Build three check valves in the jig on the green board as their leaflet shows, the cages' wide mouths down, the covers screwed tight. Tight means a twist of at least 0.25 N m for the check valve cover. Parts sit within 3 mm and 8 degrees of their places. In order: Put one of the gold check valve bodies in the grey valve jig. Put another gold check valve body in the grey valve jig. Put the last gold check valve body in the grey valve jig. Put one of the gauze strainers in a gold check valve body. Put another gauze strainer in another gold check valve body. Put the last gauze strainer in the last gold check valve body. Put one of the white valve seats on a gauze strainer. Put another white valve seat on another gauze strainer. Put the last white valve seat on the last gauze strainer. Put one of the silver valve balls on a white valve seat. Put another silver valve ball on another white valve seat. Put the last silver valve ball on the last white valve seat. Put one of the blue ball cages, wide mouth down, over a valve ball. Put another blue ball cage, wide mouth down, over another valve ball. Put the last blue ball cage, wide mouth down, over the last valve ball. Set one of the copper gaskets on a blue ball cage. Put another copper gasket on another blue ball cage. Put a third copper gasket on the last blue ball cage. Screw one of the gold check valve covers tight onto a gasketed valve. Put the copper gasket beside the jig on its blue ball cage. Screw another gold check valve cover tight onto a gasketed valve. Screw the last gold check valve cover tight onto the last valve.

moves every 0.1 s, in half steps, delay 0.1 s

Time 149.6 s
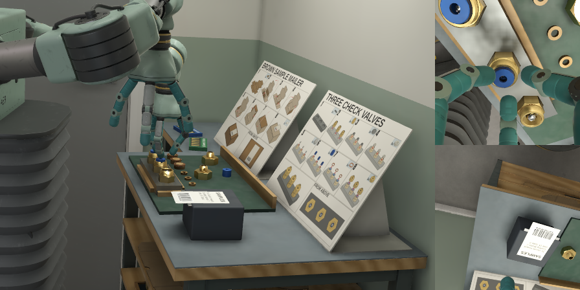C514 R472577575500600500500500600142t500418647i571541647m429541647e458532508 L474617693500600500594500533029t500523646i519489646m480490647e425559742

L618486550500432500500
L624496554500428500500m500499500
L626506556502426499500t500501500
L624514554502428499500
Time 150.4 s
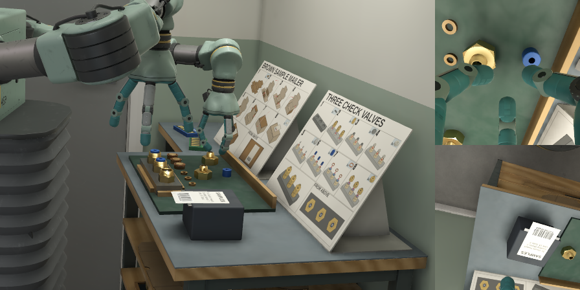C514 R472577575500600500500500600142t500418647i571541647m429541647e458532508 L510620709500600499549501587031t500524646i520488646m480488647e443562728

L517530508501490498500
hold
hold
hold
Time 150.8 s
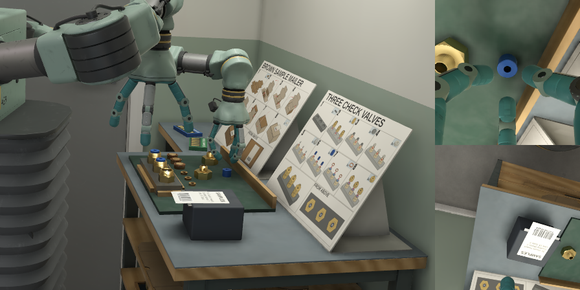C514 R472577575500600500500500600142t500418647i571541647m429541647e458532508 L514624711500600500543500590031t500524646i520488646m480488647e444564727

L497498497
hold
L497500497
L498512499
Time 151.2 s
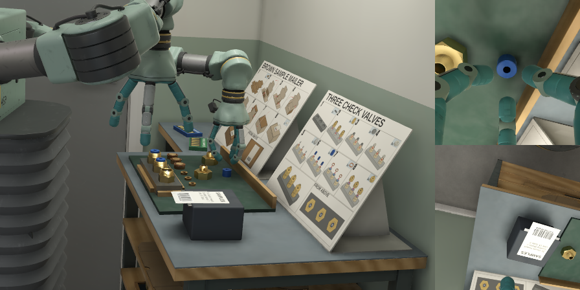C514 R472577575500600500500500600142t500418647i571541647m429541647e458532508 L514625711500600500543500590031t500524646i520488646m480488647e444565727

L496526499
L495536497
L497536497
L497530497
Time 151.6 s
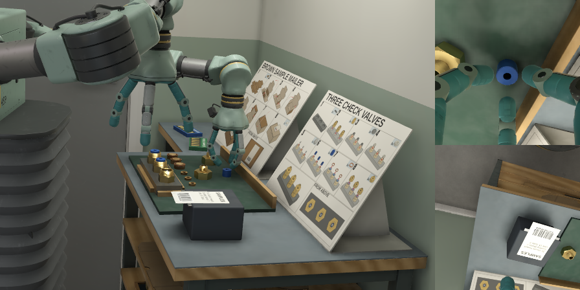C514 R472577575500600500500500600142t500418647i571541647m429541647e458532508 L514630711500600500543500590031t500524646i520488646m480488647e444567726

L498522499
hold
hold
L498500499
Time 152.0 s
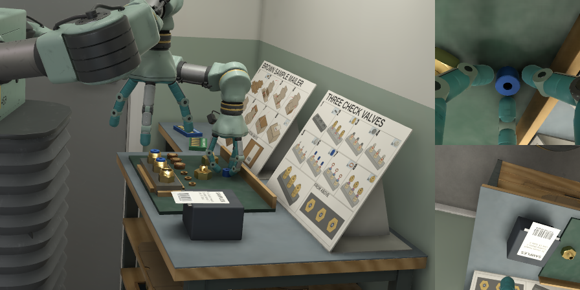C514 R472577575500600500500500600142t500418647i571541647m429541647e458532508 L514633711500600500543500590031t500524646i520488646m480488647e444569726

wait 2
Lt500496500i496502500m505503500
hold
Lt500496500i496502500
Lt500496500i496503500m505503500
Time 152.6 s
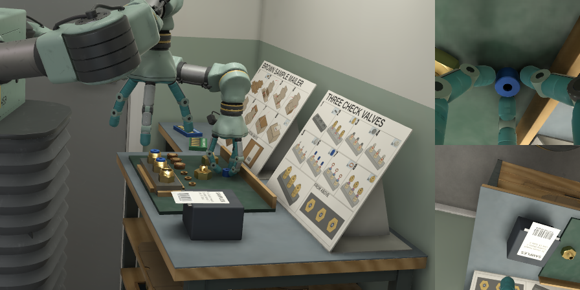C514 R472577575500600500500500600142t500418647i571541647m429541647e458532508 L514633711500600500543500590024t500521646i518490647m483490647e444569726

Lt500496500i496503500m505503500
Lt500499500i499501499m502501499
Lt500497498i494503497m506503496
Lt500493497i490505495m510506494
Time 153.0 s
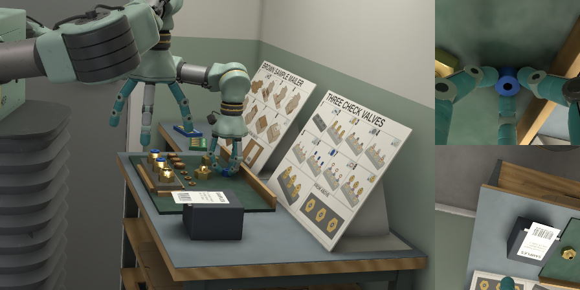C514 R472577575500600500500500600142t500418647i571541647m429541647e458532508 L514633711500600500543500590021t500520647i516491647m485491647e444569726

Lt500491496i489506494m511507494
hold
L498492499m510506495
L498484499
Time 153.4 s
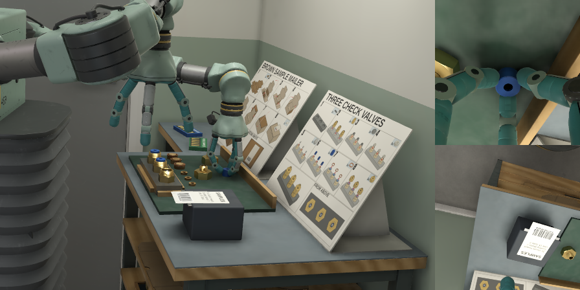C514 R472577575500600500500500600142t500418647i571541647m429541647e458532508 L514633711500600500543500590019t500519646i515491646m486492646e444569726

L495470495
L491454490
L477440477
L459426458
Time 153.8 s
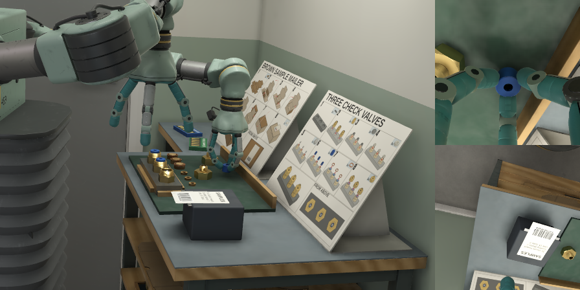C514 R472577575500600500500500600142t500418647i571541647m429541647e458532508 L513628710501600500543500590019t500519646i515491646m485492646e444566727

L436422437
L419426421501500502500
L410438409
L404450404
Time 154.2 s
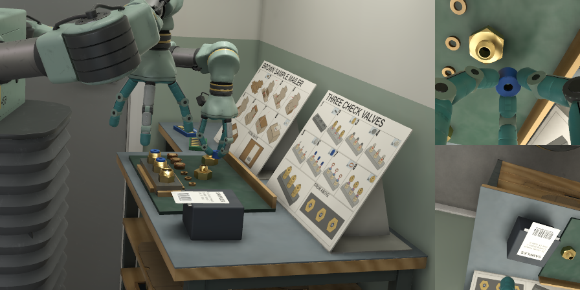C514 R472577575500600500500500600142t500418647i571541647m429541647e458532508 L502617699501600500543500590019t500519646i515491646m485492646e439562732

L401460401
L399468400
L399480400
L402492403i491506495
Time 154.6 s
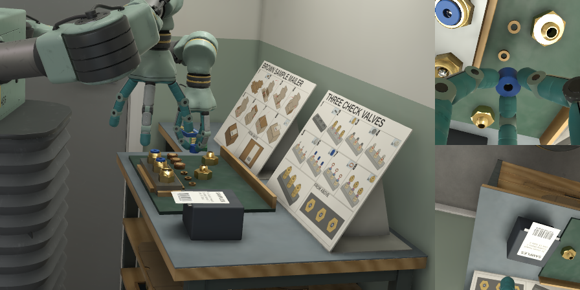C514 R472577575500600500500500600142t500418647i571541647m429541647e458532508 L487612684501600500543499590019t500519646i515491646m485492646e438561733

L416506418
L437522439
L462528461
L480528481
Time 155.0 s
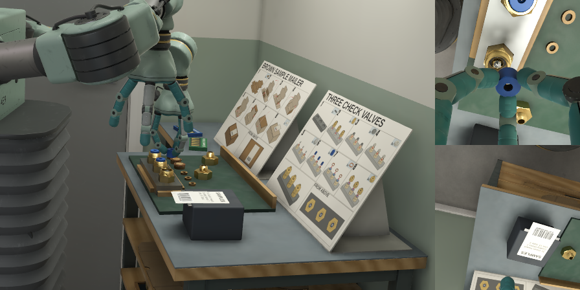C514 R472577575500600500500500600142t500418647i571541647m429541647e458532508 L477614673500600500543500590019t500519646i515491646m486492646e439565732

L491520492
hold
hold
hold
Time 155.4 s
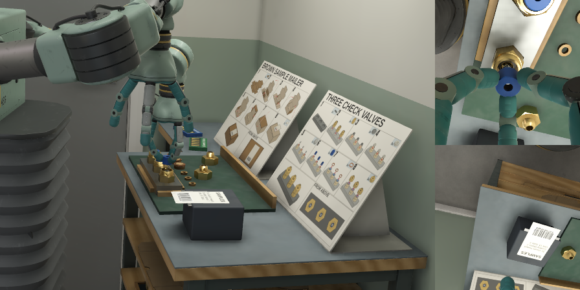C514 R472577575500600500500500600142t500418647i571541647m429541647e458532508 L476617672500600500543500590019t500519646i515491646m486492646e439567731

L498498499
hold
hold
Li492507496m511505495
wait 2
L498498501
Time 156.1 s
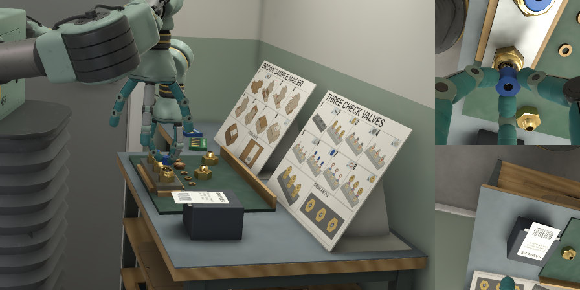C514 R472577575500600500500500600142t500418647i571541647m429541647e458532508 L476617672500600500543500590019t500519646i516492646m486491646e439567731

Li490505495m509506495
hold
hold
L498498499
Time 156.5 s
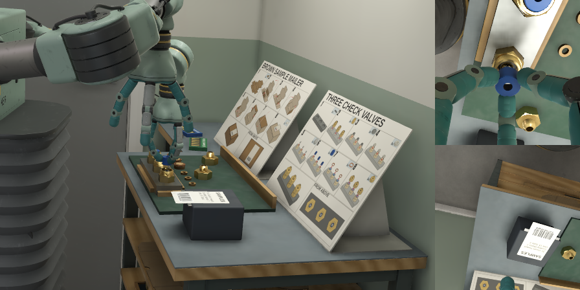C514 R472577575500600500500500600142t500418647i571541647m429541647e458532508 L476617672500600500543500590019t500519646i516492646m486492646e439567732

L498500499
L497504497
L497508497
L499510496
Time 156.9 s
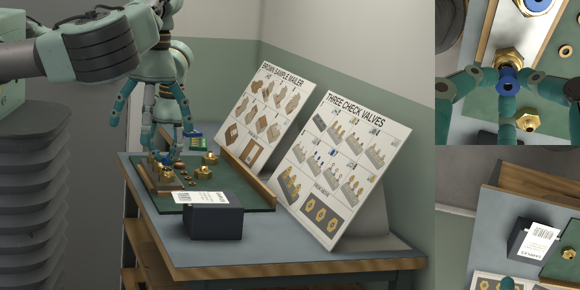C514 R472577575500600500500500600142t500418647i571541647m429541647e458532508 L476618672500600500543500590019t500519646i516492646m486492646e439567731

L499510498
L499510498
L498510499
L498510499
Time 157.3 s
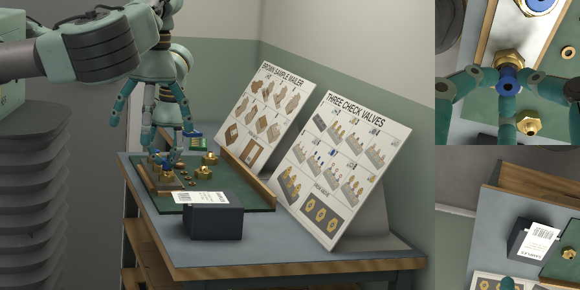C514 R472577575500600500500500600142t500418647i571541647m429541647e458532508 L476620672500600500543500590019t500519646i516492646m486492646e439568731

L498510499
L498510501t500491496m508506495
hold
hold
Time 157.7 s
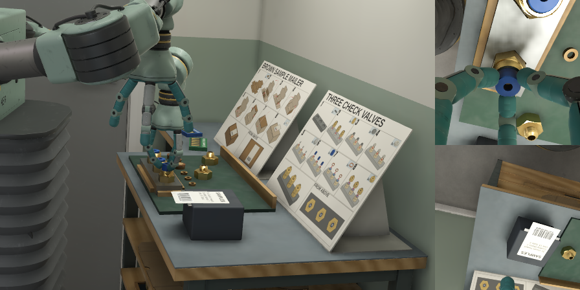C514 R472577575500600500500500600142t500418647i571541647m429541647e458532508 L476622672500600500543500590019t500519646i515491646m486492646e438569731

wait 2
Lt500494497i493504497m507505497
Lt500498499i498502499m502502499
Lt500501500i501500500m499500500
L498496499t500502500i502499500m498499500
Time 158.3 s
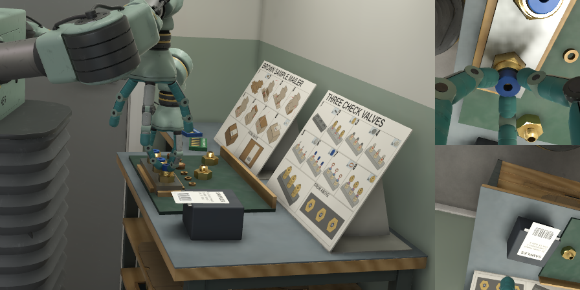C514 R472577575500600500500500600142t500418647i571541647m429541647e458532508 L476622672500600500543500590020t500519646i516491646m485492646e438570731

L498486499t500503500i503498500m497498500
L499472504t500504500i504498500m497498500
L501462525500508500500t500506500i506496500m493496500
L505458553500516500500i505497500
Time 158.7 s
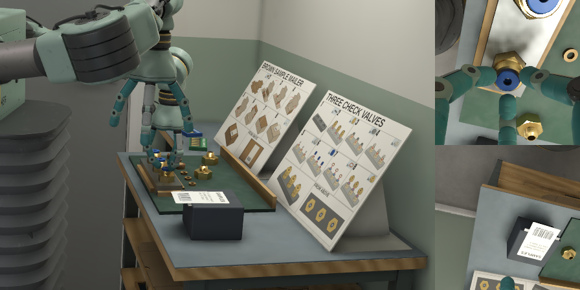C514 R472577575500600500500500600142t500418647i571541647m429541647e458532508 L476620673500600500543500590028t500523646i519489647m482490646e438568732

L509464589500526500500
L512474617500536500500
L512486636500540500500
L513496642500544500500
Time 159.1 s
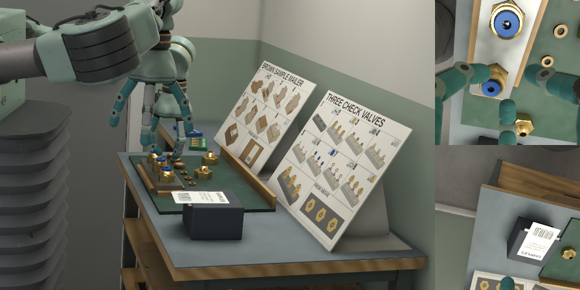C514 R472577575500600500500500600142t500418647i571541647m429541647e458532508 L478615686500600500555500583038t500527646i523486647m477487646e429562739

L514506644500544500500
L515514639501544498500
L512528632501540498500
L510538616501536498500
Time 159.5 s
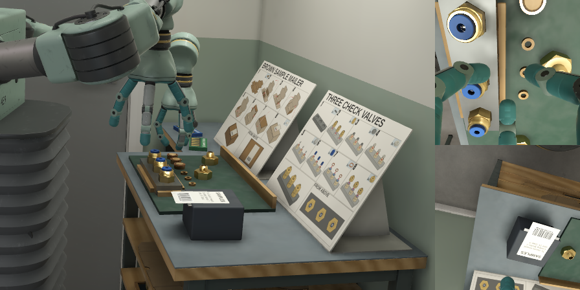C514 R472577576500600500500500600142t500418647i571541647m429541647e458532508 L480616708500600499573500568038t500527646i524486647m477487646e419559745

L506544581502526499500
L503542549502516499500
L501530518
hold
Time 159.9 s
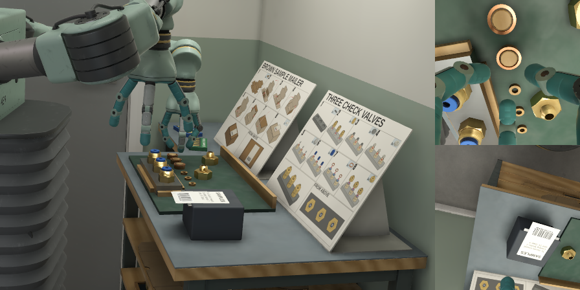C514 R472577576500600500500500600142t500418647i571541647m429541647e458532508 L481623721500600500582500558038t500527646i524486647m477487646e415561747

hold
hold
hold
L498514499
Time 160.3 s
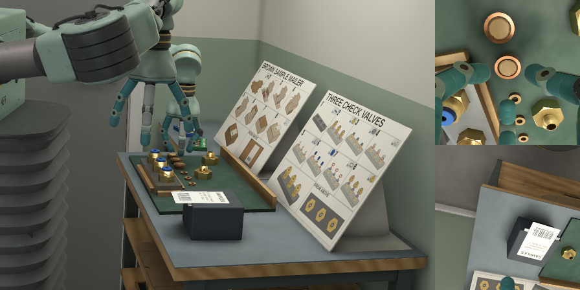C514 R472577575500600500500500600142t500418647i571541647m429541647e458532508 L481625722500600500582500557038t500527646i524486647m477487646e415561747

L498530499
L499544498
L499544496
L499536496
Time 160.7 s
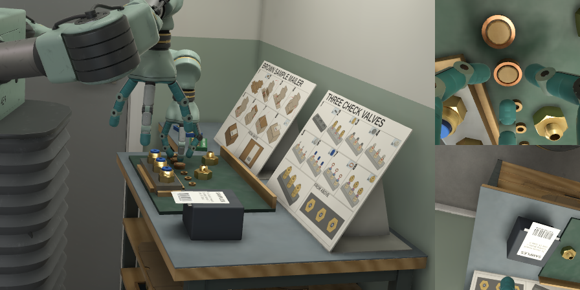C514 R472577576500600500500500600142t500418647i571541647m429541647e458532508 L481630722500600500582500557038t500527646i524486647m477487646e416563746

L498526499
L498514499
hold
hold
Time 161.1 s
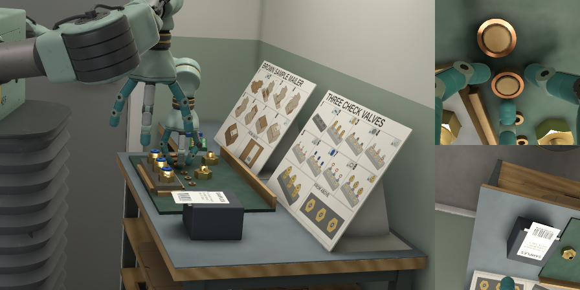C514 R472577576500600500500500600142t500418647i571541647m429541647e458532508 L481634722500600500582500557038t500527646i524486647m477487646e416564746

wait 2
Lt500496500i496502500m504502500
hold
Lt500496500i496502500m504502500
Lt500496500i496503500m504502500
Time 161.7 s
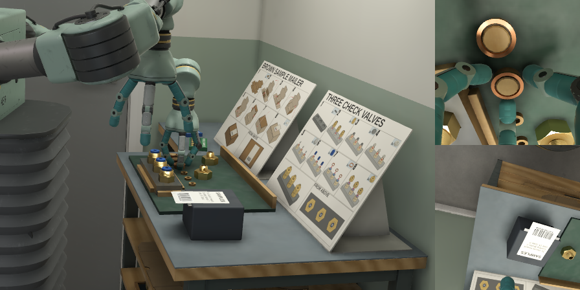C514 R472577575500600500500500600142t500418647i571541647m429541647e458532508 L481634722500600500582500557031t500524646i521488647m480488646e416565746

Lt500496500i496503500m504502500
Lt500499500i498501499m502501499
Lt500497498i494503497m506503497
Lt500494497i491505495m508505495
L498494499m508505496
